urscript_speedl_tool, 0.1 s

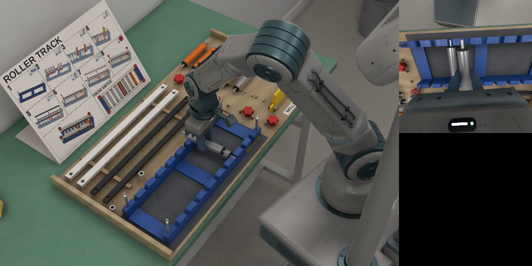R -27 1165 975, 0 100 0, -55 0 -83, 24. Base. Camera 2088, -3 76 65, 100 4 0

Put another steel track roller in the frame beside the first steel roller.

speedl(in_tool([0.002, 0.012, 0.061, 0.02, 0.03, 0.03]), a=5)
rq_move(255)
set_base([0.000, 0.000, 0.00])
